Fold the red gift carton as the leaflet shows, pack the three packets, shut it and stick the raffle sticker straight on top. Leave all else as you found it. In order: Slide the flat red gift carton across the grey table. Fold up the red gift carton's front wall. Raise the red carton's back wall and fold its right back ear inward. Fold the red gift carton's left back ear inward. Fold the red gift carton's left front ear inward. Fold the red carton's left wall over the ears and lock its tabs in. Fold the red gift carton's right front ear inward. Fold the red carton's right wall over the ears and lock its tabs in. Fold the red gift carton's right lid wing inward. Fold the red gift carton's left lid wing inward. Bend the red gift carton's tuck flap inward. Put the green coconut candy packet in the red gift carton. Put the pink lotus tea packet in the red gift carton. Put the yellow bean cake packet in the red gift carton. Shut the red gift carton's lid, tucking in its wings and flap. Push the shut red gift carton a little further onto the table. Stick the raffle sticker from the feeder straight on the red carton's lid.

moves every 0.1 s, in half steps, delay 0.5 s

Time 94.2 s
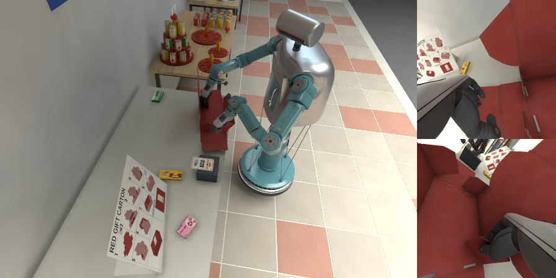C549 R502770569494599509439503421000t515540623i517551624m506545563e567728636 L523756493506597522585483550027t516483606i517426607m506456574e582717434

L543536452511532511500
L533530460508526510500
L519518477507516506500
L508506492
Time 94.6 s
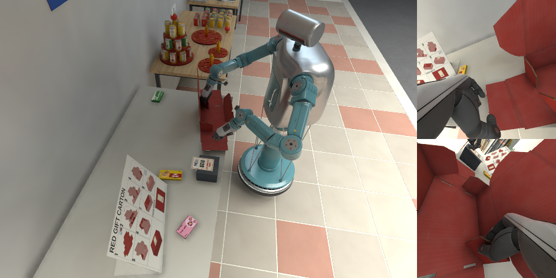C549 R502770568494599509439503421000t515540623i517551624m506545563e567728636 L530760477506596527595486527028t516483606i516424607m506456574e602703418

hold
hold
hold
Lt501500501i500499502
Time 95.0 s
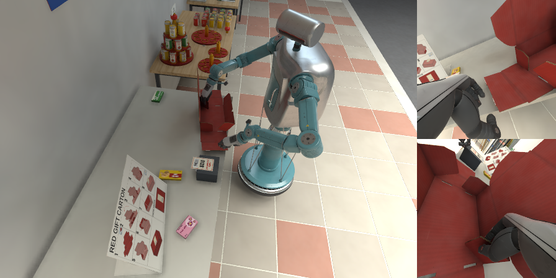C549 R502770568494599509439503421000t515540623i517551624m506545563e567728636 L537766469505595531599492508028t516483606i516424607m506456574e612690414

Lt502504508i499493510
Lt502513515i498482516
Lt498524516i499477514
Lt498524509i501482507
Lt499516502
Lt499507498i500495499
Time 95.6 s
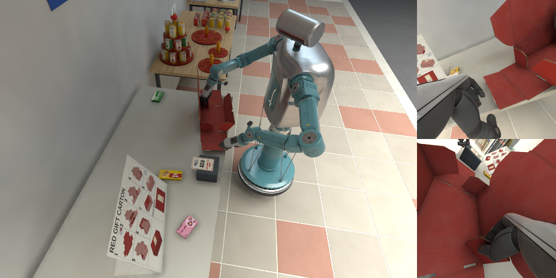C549 R502770568494599509439503421000t515540623i517551624m506545563e567728636 L538766469505595532599492508032t517485611i515419614m506456574e612690414

Lt499503499i500497499
hold
hold
hold
